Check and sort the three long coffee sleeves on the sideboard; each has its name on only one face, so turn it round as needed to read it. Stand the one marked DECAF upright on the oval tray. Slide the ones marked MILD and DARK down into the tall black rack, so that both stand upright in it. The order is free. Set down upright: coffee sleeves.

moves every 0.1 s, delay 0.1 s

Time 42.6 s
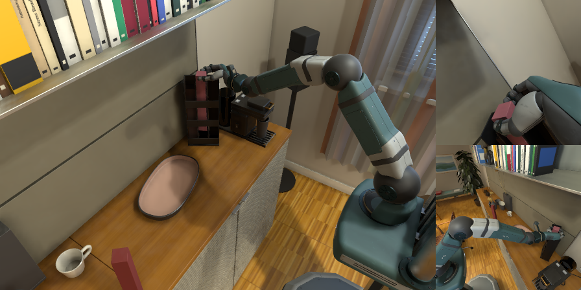C541 R485657535404524516516497599042t516516625i521573625m505573626e582604442

Rt500499500m500506500
Ri500502500
Rt500502500
hold
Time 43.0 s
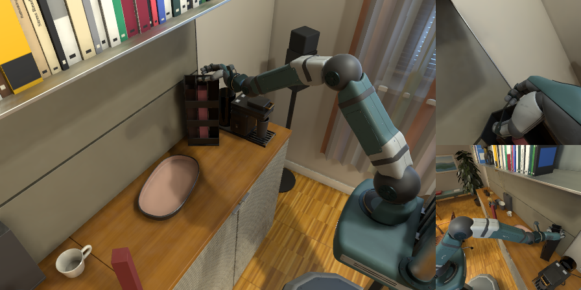C541 R485657535404524516516497599049t516515625i521578625m505579626e582604442

hold
hold
hold
hold
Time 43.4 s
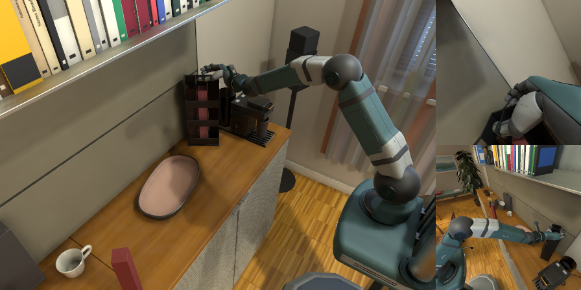C541 R485657535404524516516497599049t516515625i521578625m505579626e582604442

hold
hold
hold
R507490496
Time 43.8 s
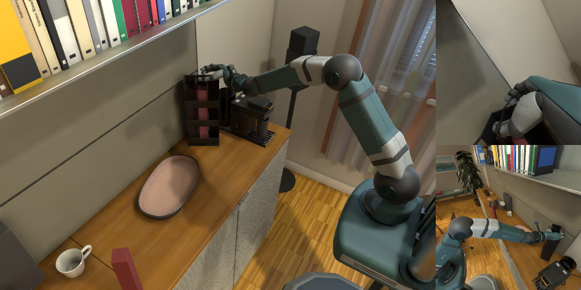C541 R485657535404524516516497599049t516515625i521578625m505579626e582604442

R511481490500500498500t499494500i500506500m499506500
R505481476499497494500t499485500i500515500m499514500
R494488462498494490500
R484493453498491487500
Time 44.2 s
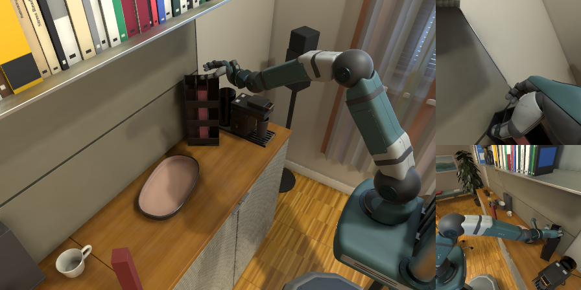C541 R486651526406531513512498599072t515503625i521590626m504590626e587597435

R480495449499489485500
R479496447500488485500
R479497447500488485500
R478497447500487485500
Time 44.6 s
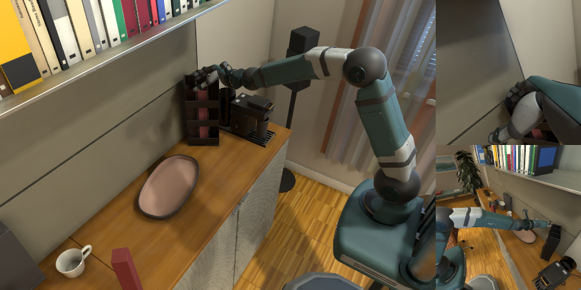C541 R479650504414550498496497600078t515500625i521593625m504593626e589592426

R478497447501486486500
R478497447502486486500
R479497448502486487500
R480498448503485487500
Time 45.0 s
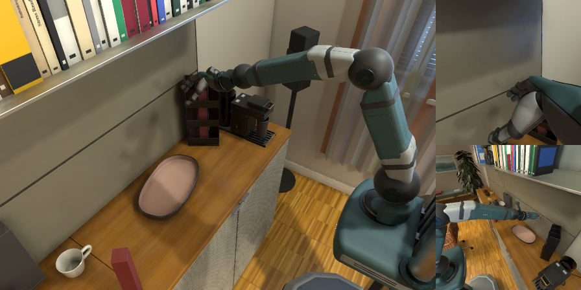C541 R471650482428567484476498597078t515500625i521593625m504593626e589590419

R481498448504485488500
R481498448504485489500
R482499448504484489500
R484501446505484490500
